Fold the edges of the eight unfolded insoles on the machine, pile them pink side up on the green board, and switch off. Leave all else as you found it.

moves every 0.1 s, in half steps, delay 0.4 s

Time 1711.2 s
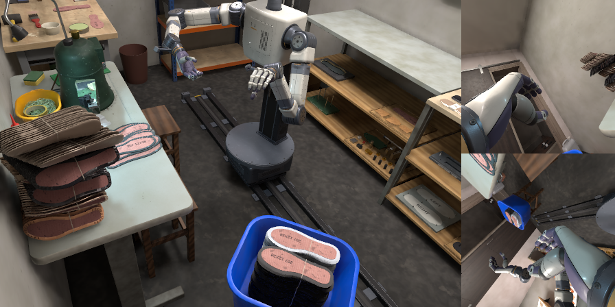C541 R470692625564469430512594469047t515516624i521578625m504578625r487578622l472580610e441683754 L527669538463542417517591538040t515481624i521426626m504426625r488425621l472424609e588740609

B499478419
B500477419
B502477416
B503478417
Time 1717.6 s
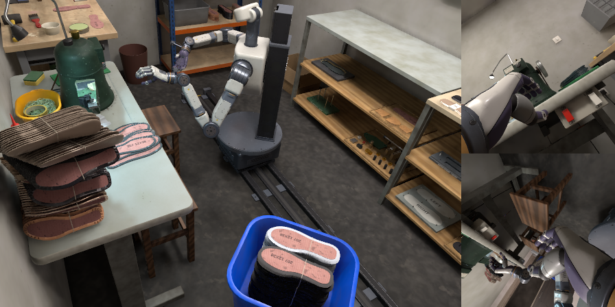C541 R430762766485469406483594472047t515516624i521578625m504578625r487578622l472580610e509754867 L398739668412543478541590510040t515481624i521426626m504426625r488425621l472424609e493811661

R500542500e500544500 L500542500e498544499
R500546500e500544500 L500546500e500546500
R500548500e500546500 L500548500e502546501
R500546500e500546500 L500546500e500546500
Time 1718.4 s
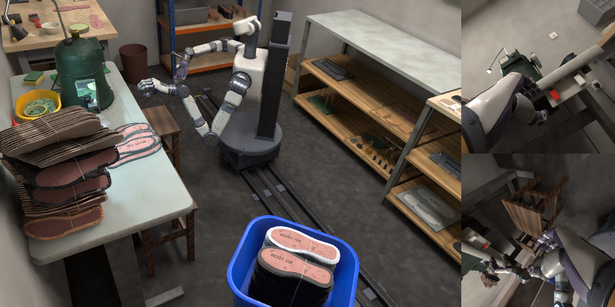C541 R430779766485469406483594472047t515516624i521578625m504578625r487578622l472580610e509770867 L398757668412543478541590510040t515481624i521426626m504426625r488425621l472424609e493826661

R500524500e500530500 L500524500e490530499
R500518500e500520500 L500518500e496520499
R500512500e500512500 L500512500e500510500
R500506500 L500506500
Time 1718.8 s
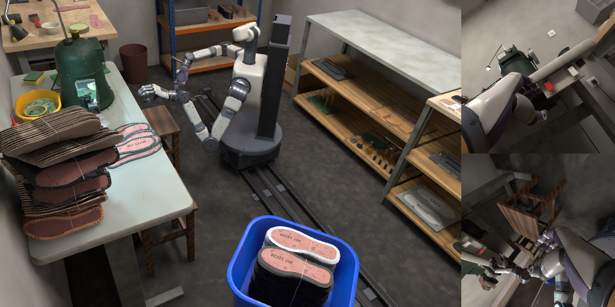C541 R430789766485469406483594472047t515516624i521578625m504578625r487578622l472580610e509780867 L398766668412543478541590510040t515481624i521426626m504426625r488425621l472424609e492837661

hold
hold
hold
hold
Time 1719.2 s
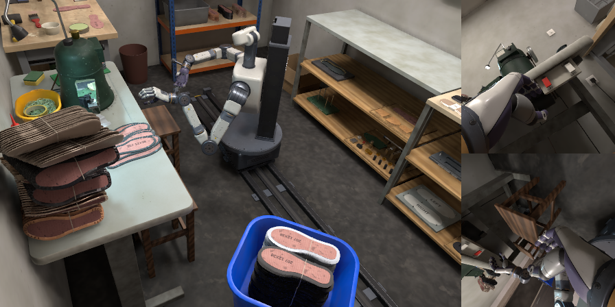C541 R430792766485469406483594472047t515516624i521578625m504578625r487578622l472580610e509783867 L398769667412543478541590510040t515481624i521426626m504426625r488425621l472424609e491840661

hold
Lt509495501i500492500m500497501
Lt537477495i502472498m500480503r499491501l499498500
Lt551456480i504446485m500457499r498472501l496488498
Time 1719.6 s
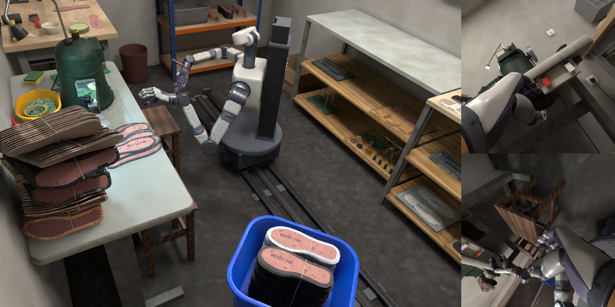C541 R430792766485469406483594472047t515516624i521578625m504578625r487578622l472580610e509783867 L398769667412543478541590510040t515481624i521426626m504426625r488425621l472424609e491840661

Lt541441463i504448478m500441487r496445487l492472491
Lt506437455i503466479m500445475r496445478l490464483
Lt488456467i502486488r497463477l493473484
Lt489479484i501493493m500491493r499490492l497486489
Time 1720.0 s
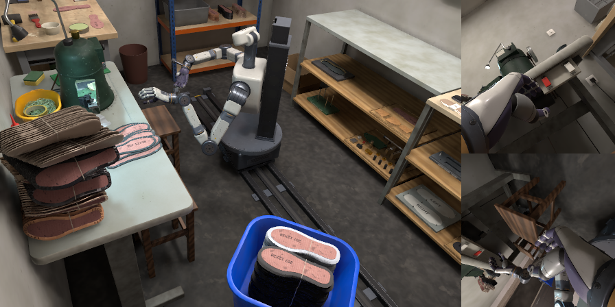C541 R430792766485469406483594472047t515516624i521578625m504578625r487578622l472580610e509783867 L398769668412543478541590510043t529475625i522415626m504419627r487423622l472423609e491840661

Lt492494497i501499499m500506505l499493493
Lt496505507i502507507m501543521r501517512l499500500
Lt491513515i502521517m501591503r504570515l504534515
Lt484520517i502525517m501597458r507598479l513574501
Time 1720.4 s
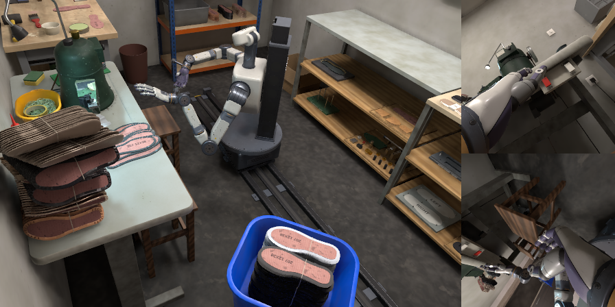C541 R430792766485469406483594472047t515516624i521578625m504578625r487578622l472580610e509783867 L398769668412543478541590510029t561400576i526362602m504350606r483359602l462385593e491840661

Lt480516512m501560442r506577445l516575467
Lt484511506i500511505r503530444l505543452
Lt492505501l505510469
Lt497503500m500500493r500499492l504499490
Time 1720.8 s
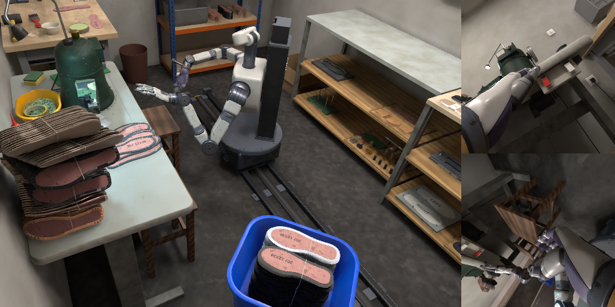C541 R430792766485469406483594472047t515516624i521578625m504578625r487578622l472580610e509783867 L398769668412543478541590510003t554403583i528369609m505401626r484387618l462390596e491840661

Lt500502500m500499495l502499495
Lr500500499
Ll500500498
Lt500501500l500499499
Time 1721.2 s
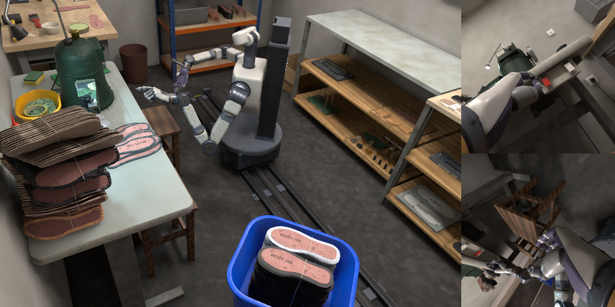C541 R430792766485469406483594472047t515516624i521578625m504578625r487578622l472580610e509783867 L398769668412543478541590510000t533420595i529389621m506461569r490463561l477464559e491840661

hold
hold
hold
L485506499
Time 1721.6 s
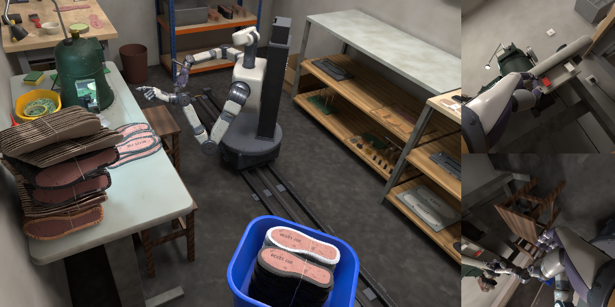C541 R430792766485469406483594472047t515516624i521578625m504578625r487578622l472580610e509783867 L398769668412543478541590510000t533421595i529390621m506460564r490463559l478463555e491840661

L469510498
L459514496
L460512494
L461512495
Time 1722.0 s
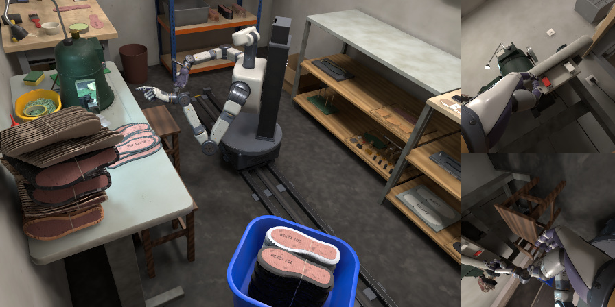C541 R430792766485469406483594472047t515516624i521578625m504578625r487578622l472580610e509783867 L398769668412543478541590510000t533422594i529390621m506460564r490463559l478462554e491840661

L463512496499502502500
L477508498
L490504499
hold
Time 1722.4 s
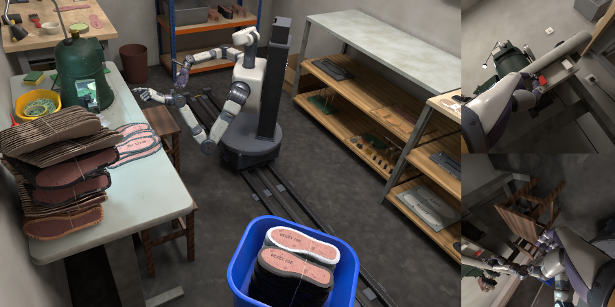C541 R430792766485469406483594472047t515516624i521578625m504578625r487578622l472580610e509783867 L391771667412543478541590510000t533422594i529390621m506460564r490463559l478462554e489839662

hold
hold
hold
L498500499
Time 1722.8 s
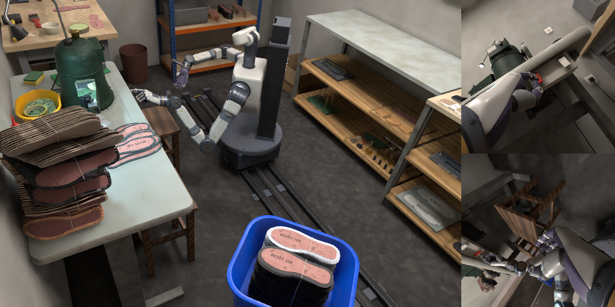C541 R430792766485469406483594472047t515516624i521578625m504578625r487578622l472580610e509783867 L386773666412542478541591510000t533422594i529390621m506460564r490463559l478462554e488839662

L494500498
L491500495
L489500494
L489498494
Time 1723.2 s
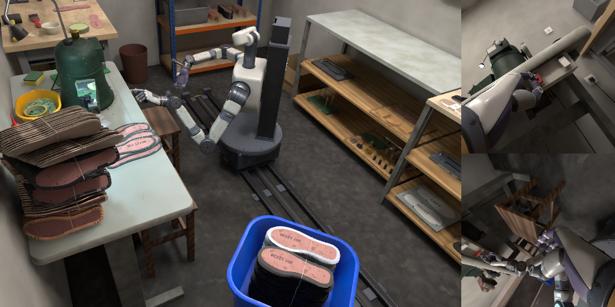C541 R430792766485469406483594472047t515516624i521578625m504578625r487578622l472580610e509783867 L386773666412542478541591510000t533422594i529390621m506460564r490463559l478462554e488839662

L489498494501500498500
L490500492
L488502492
L500502500500500500500
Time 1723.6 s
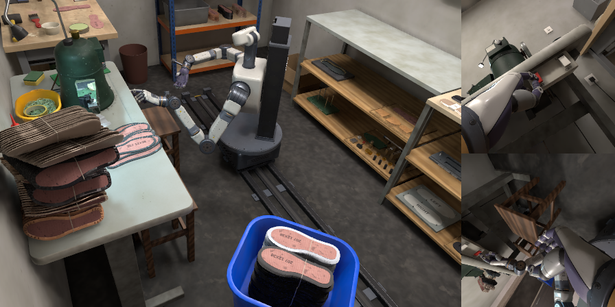C541 R430792766485469406483594472047t515516624i521578625m504578625r487578622l472580610e509783867 L384773665412542478541591510000t533422594i529390621m506460564r490463559l478462554e487838662

L500506500
hold
hold
hold
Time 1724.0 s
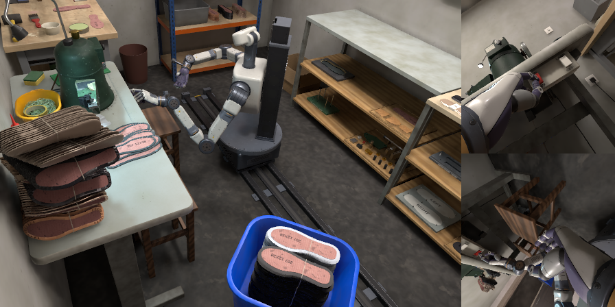C541 R430792766485469406483594472047t515516624i521578625m504578625r487578622l472580610e509783867 L383772665411541479540591509000t533422594i529392622m506460564r490463559l478462554e487837661

hold
L524502515503498499500
L551502529
L580500545501500498500
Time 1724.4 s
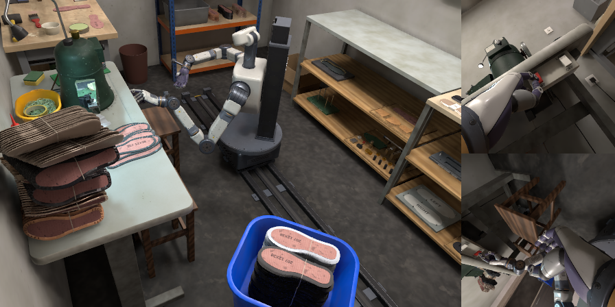C541 R430792766485469406483594472047t515516624i521578625m504578625r487578622l472580610e509783867 L383773665411541479540591509000t533422594i529390621m506460564r490463559l478462554e487838661

L584500546
L559500531
hold
hold
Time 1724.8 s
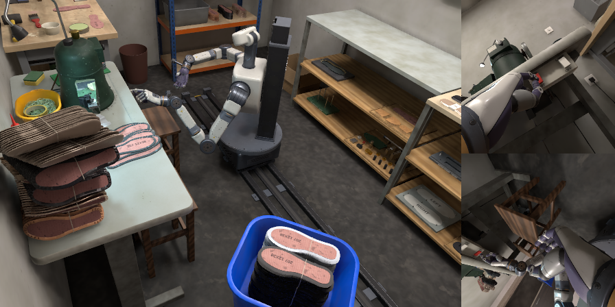C541 R430792766485469406483594472047t515516624i521578625m504578625r487578622l472580610e509783867 L388773668412542478540591510000t533422594i529390621m506460564r490463559l478462554e489840664

hold
L500500500
hold
hold
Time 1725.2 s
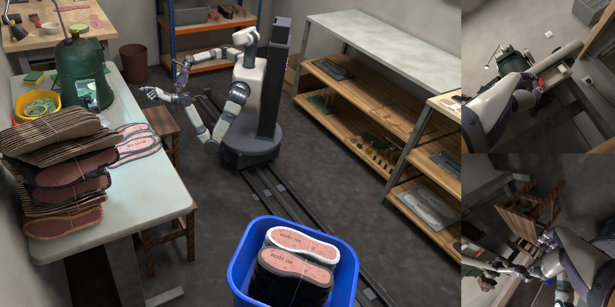C541 R430792766485469406483594472047t515516624i521578625m504578625r487578622l472580610e509783867 L399773674412542479541591510000t533422594i529390621m506460564r490463559l478462554e495843667

hold
hold
hold
hold
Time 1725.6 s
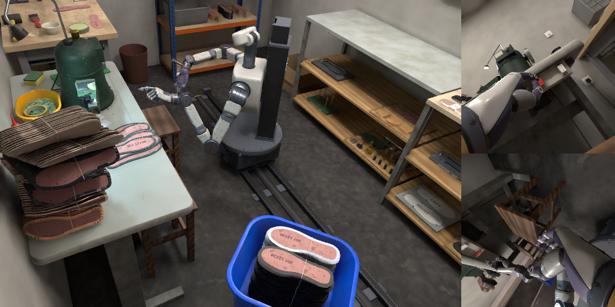C541 R430792766485469406483594472047t515516624i521578625m504578625r487578622l472580610e509783867 L399773674412543479541591510000t533422594i529390621m506460564r490463559l478462554e494843667

hold
hold
hold
hold
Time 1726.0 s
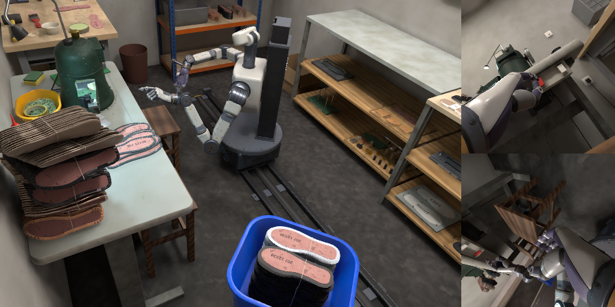C541 R430792766485469406483594472047t515516624i521578625m504578625r487578622l472580610e509783867 L399773674412543479541591510000t533422594i529390621m506460564r490463559l478462554e495843667

hold
L482500492
L464502481
L454504473
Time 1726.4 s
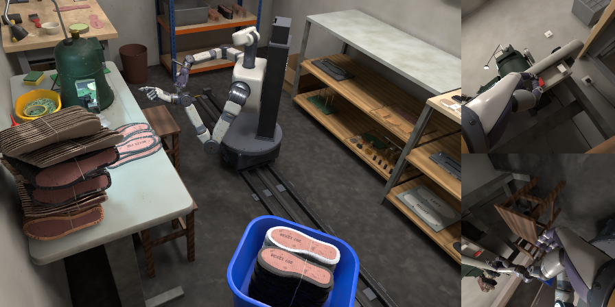C541 R430792766485469406483594472047t515516624i521578625m504578625r487578622l472580610e509783867 L399773674412543479541591510000t533422594i529390621m506460564r490463559l478462554e495843667

L454504473
L455502476
L457504477
L473502486
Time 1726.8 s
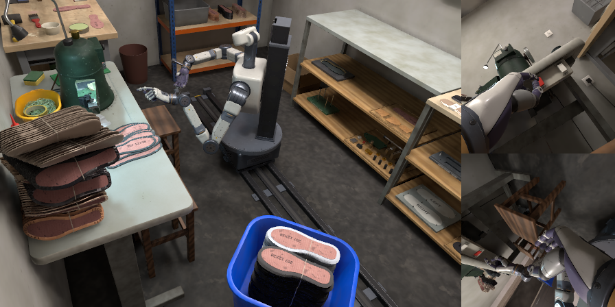C541 R430792766485469406483594472047t515516624i521578625m504578625r487578622l472580610e509783867 L395773671412543479541590510000t533422594i529390621m506460564r490463559l478462554e492842665

L489502494
L498500499
hold
hold
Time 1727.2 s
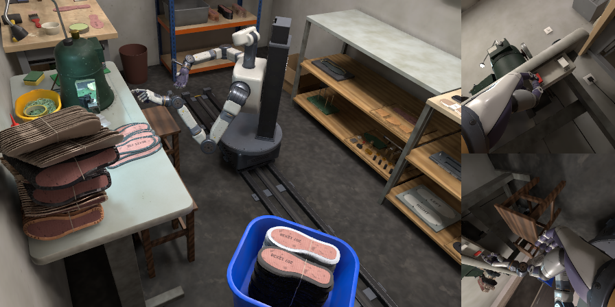C541 R430792766485469406483594472047t515516624i521578625m504578625r487578622l472580610e509783867 L386774667412543479541590510000t533422594i529390621m506460564r490463559l478462554e489839663

hold
hold
L495500496
L491500495
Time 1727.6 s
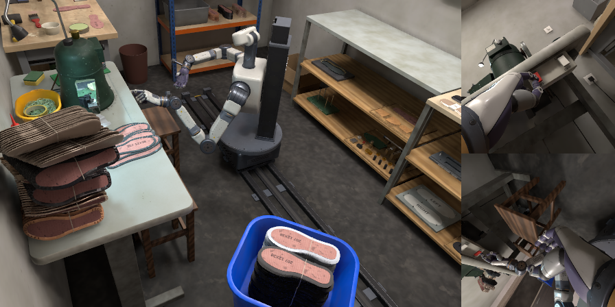C541 R430792766485469406483594472047t515516624i521578625m504578625r487578622l472580610e509783867 L386774666412543479541590510000t533422594i529390621m506460564r490463559l478462554e489839663

L489500494
L489500494e494496492
L489500494e494494492
L489500494e496494494
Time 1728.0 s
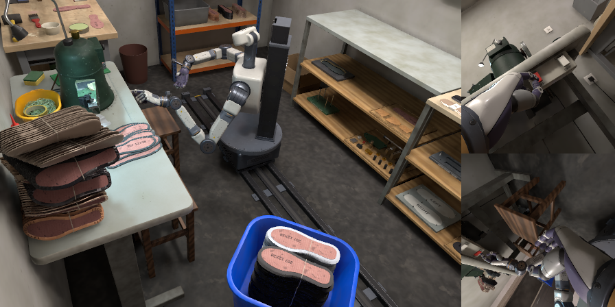C541 R430792766485469406483594472047t515516624i521578625m504578625r487578622l472580610e509783867 L385774666412543479541590510000t533422594i529390621m506460564r490463559l478462554e488839663

L487500494e494496498
L488500492500498500500e492496497
L484502490e491494497
L500504500501500498500e499500504
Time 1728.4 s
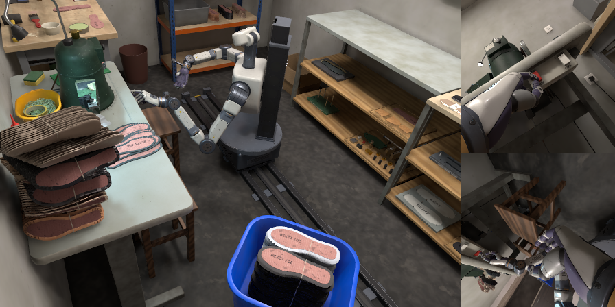C541 R430792766485469406483594472047t515516624i521578625m504578625r487578622l472580610e509783867 L383774665412542479541591510000t533422594i529391622m506460564r490463559l478462554e488838662

Le501500504
Li499494498
Li500498499
Li500497499
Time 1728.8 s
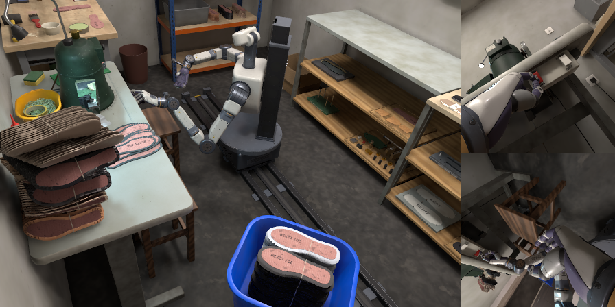C541 R430792766485469406483594472047t515516624i521578625m504578625r487578622l472580610e509783867 L382773665411540479539592509000t533422594i529395623m506460564r490463559l478462554e488838661

L498500499501498498500
L513500506
L538500519
L566500536
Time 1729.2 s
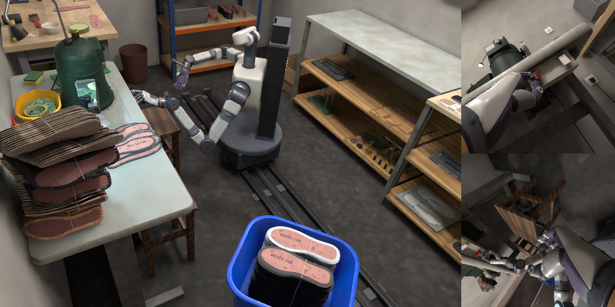C541 R430792766485469406483594472047t515516624i521578625m504578625r487578622l472580610e509783867 L383774665411541479540591510000t533422594i529391621m506460564r490463559l478462554e488838662

L585502547i500501500
L575502541
L541500523
hold
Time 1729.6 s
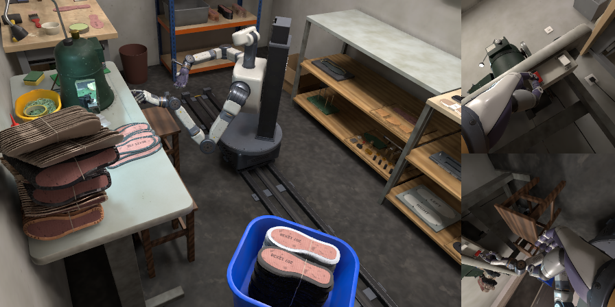C541 R430792766485469406483594472047t515516624i521578625m504578625r487578622l472580610e509783867 L387774667412542478540591510000t533422594i529389621m506460564r490463559l478462554e491841664

hold
hold
hold
hold
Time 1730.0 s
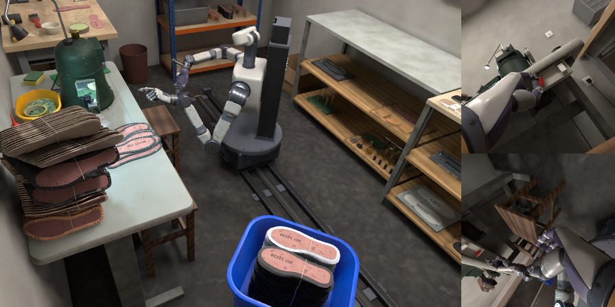C541 R430792766485469406483594472047t515516624i521578625m504578625r487578622l472580610e509783867 L399774673412542478540591510000t533422594i529390621m506460564r490463559l478462554e496844668

Lt500508510i499497499m500500505r500500501
Lt499536528i497490495m500492528r500500515l501503505
Lt490582527i494486490m499462548r498480546l500498530
Lt485598504i494486489m498426541r496434553l495464550
Lt487573489i496490491m499420514r497414529l490420530
Lt492540482i498494495m500447495r500434501l491418498
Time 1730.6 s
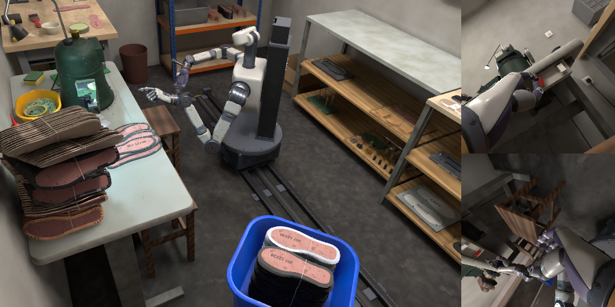C541 R430792766485469406483594472047t515516624i521578625m504578625r487578622l472580610e509783867 L399774674412542478541591510000t533427601i528388620m506460568r490463560l478462554e496844668

Lt496515489r501471491l497451481
Lm500493496r501486493l500484487
Lm500498499l501495494
Lt500500499i500501501m500500501r500497499l501499499
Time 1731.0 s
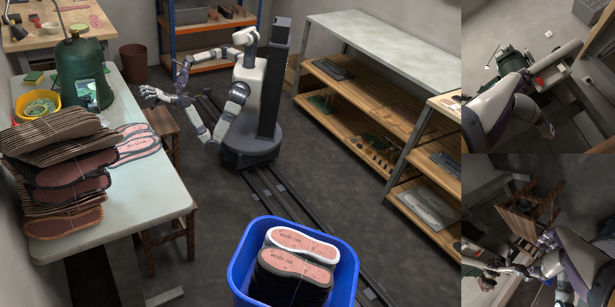C541 R430792766485469406483594472047t515516624i521578625m504578625r487578622l472580610e509783867 L399774674412542478541591510096t519527615i522372608m504382614r486391615l471407605e496844668

L514508479503496492500t500492507i500512510m500512510r500512510l502510510
L535520449506492483500t499487509r500512510l502510510
L550528422509490475500t499488508i500512509m500512509r500511508l501504504e524498449
L556530413510488472500t499492504m500505504l501503502e525494445
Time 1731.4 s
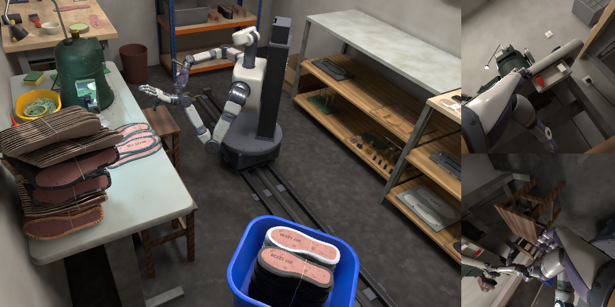C541 R430792766485469406483594472047t515516624i521578625m504578625r487578622l472580610e509783867 L399774674412542478541591510096t516536608i521370607m504370608r488370605l470377586e496844668

L558532412510488472500t500500501i500502501m500500499e525492447
L557532416512488472500t500500499i500504501m500501499e522492455
L555532415512486472500t500503498i500501500m500501501e522492455
L556530413510486472500t500499500e521488457
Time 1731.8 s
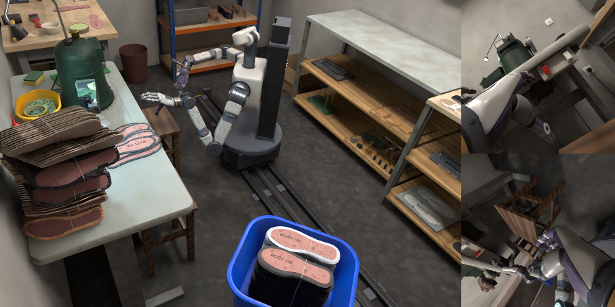C541 R430792766485469406483594472047t515516624i521578625m504578625r487578622l472580610e509783867 L406778663419553476550585516096t515524617i521383618m504383619r488383616l472385594e498844663

L556532413510488472500t500497502m500499500
L556534413510488472500t500491504i500503502m500502500
L546536416509488474500t500499500i500498499m500501500
L534540421509490474500t500496501i500501500m500502501
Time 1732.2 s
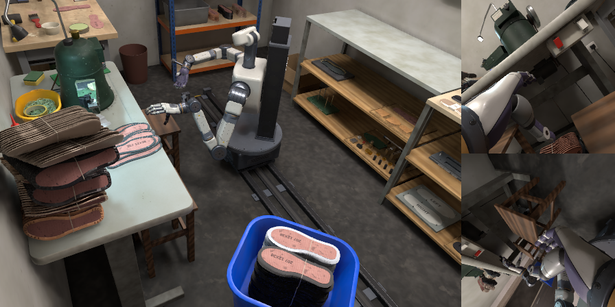C541 R430792766485469406483594472047t515516624i521578625m504578625r487578622l472580610e509783867 L420786643434571474565571529096t515524616i521386619m504384620r488384616l473390598e505842651

L512550428510492478500t500503498i500498499m500499500
L493560436508494482500m500499500
L470570447506496483500t500503499i500499500
L453576452505496485500
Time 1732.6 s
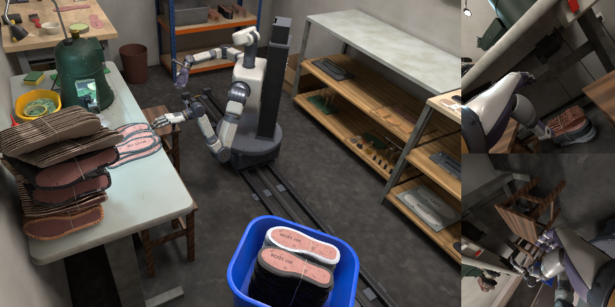C541 R430792766485469406483594472047t515516624i521578625m504578625r487578622l472580610e509783867 L430794627450583475574555538096t515519619i521386619m504385620r488384616l473390598e510840645

L440580458506498489500
L436580459505500491500
L436582459505500491500
L438582459503500491500
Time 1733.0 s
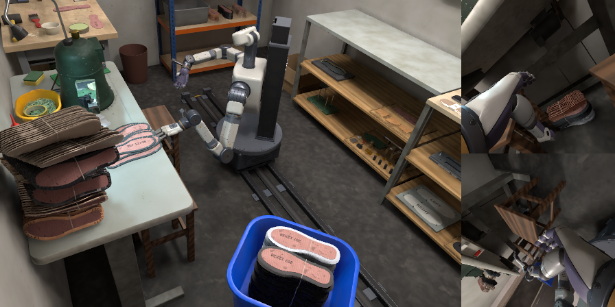C541 R430792766485469406483594472047t515516624i521578625m504578625r487578622l472580610e509783867 L425807615462590479579544543096t515521618i521385619m504384620r488384616l473390598e512840644

L437582461505500491500
L436580459505500491500
L452560468503500492500
L474530484
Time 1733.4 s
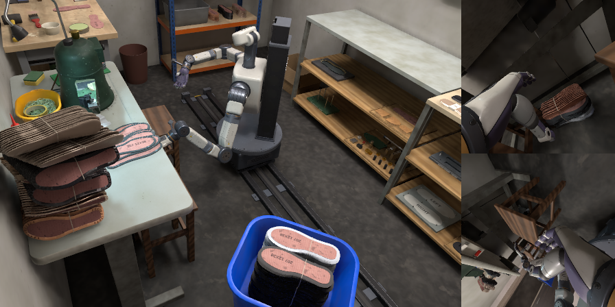C541 R430792766485469406483594472047t515516624i521578625m504578625r487578622l472580610e509783867 L413824607468593483582536545096t515521618i521385619m504384620r488384616l473390598e510840644

hold
hold
hold
L474526484
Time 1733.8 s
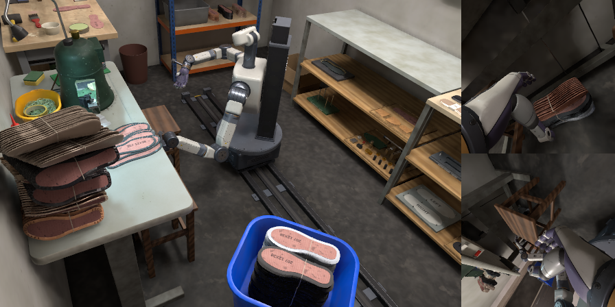C541 R430792766485469406483594472047t515516624i521578625m504578625r487578622l472580610e509783867 L404836601474595485584530545096t515521618i521385619m504384620r488384616l473390598e505838643

L449552470502502501500
L435568461502504501500
L437564463499506502500
L449560470
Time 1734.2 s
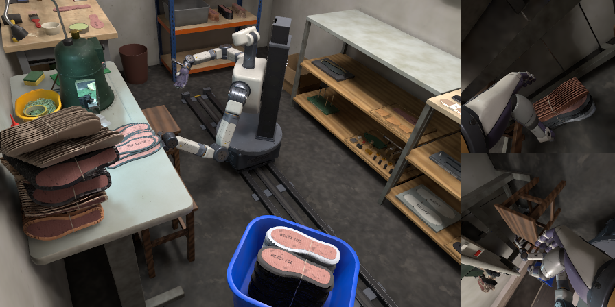C541 R430792766485469406483594472047t515516624i521578625m504578625r487578622l472580610e509783867 L404836601473595485584531545096t515521618i521385619m504384620r488384616l473390598e505838644

L461560478499502502500
L477556486
L488552492
L493552495
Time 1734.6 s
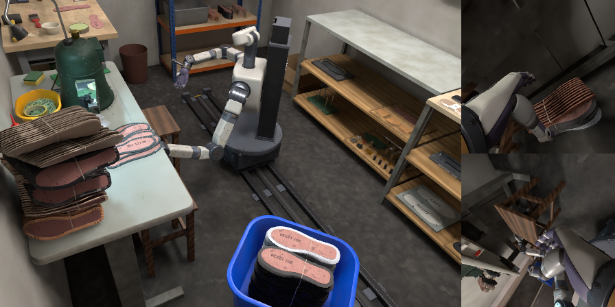C541 R430792766485469406483594472047t515516624i521578625m504578625r487578622l472580610e509783867 L391851593473595486585530543096t515521618i521385619m504384620r488384616l473390598e497834642

L493550495
L492550497
L492548497
L496532499
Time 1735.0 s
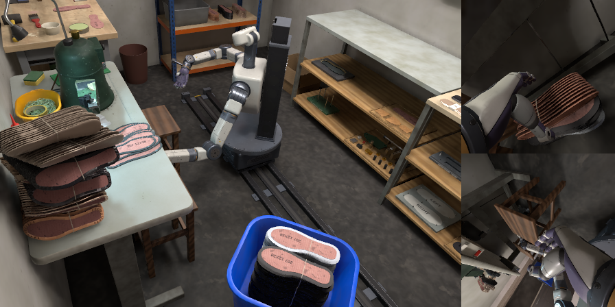C541 R430792766485469406483594472047t515516624i521578625m504578625r487578622l472580610e509783867 L387860591472595486585531543096t515521618i521385619m504384620r488384616l473390598e495833642

L498512499
hold
hold
Lt500495503i500504503m500505503r500505503l499509506
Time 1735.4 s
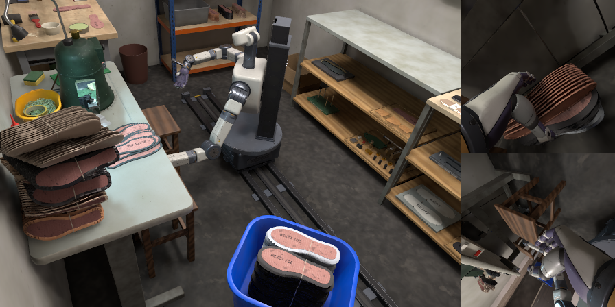C541 R430792766485469406483594472047t515516624i521578625m504578625r487578622l472580610e509783867 L386870591472595486585531543096t515521618i521385619m504384620r488384616l473390598e494833644

hold
Lt500496502i500506503m500505503r500505503
Lt500496503i500507504m500505503r500505503l500504502
Li500506503m500505502r500505502l500504502
Lt500496502i500504502m500505501r500505501
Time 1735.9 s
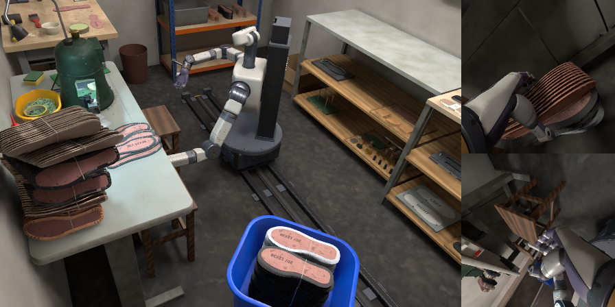C541 R430792766485469406483594472047t515516624i521578625m504578625r487578622l472580610e509783867 L386871591472595486585531543096t515520618i521386619m504385621r488385617l473392600e493833644

Lt500495502i500504501m500505500r500505500
Li500504501m500506500r500506500l500502501
Lt500496501i500505500m500506500r500506500
Lt500497501i500506501m500506501r500506500l500502501
